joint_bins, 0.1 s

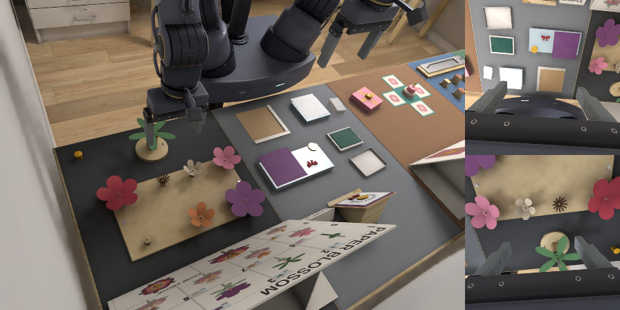R joints 22 6 -1 123 -26 46 -4, 318 -354 122, 0 0 -100, -2 -100 0, 101. L joints -44 24 -2 88 -14 82 46, 378 -5 308, 0 0 -100, 0 -100 0, 110. Torso joints 502. Base. Camera 753 -570 677, -47 43 -77, 47 86 20

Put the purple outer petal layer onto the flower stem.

120 138 132 119 126 131 141 233 128 128 128 128 128 128 128 255 128 128 128 128
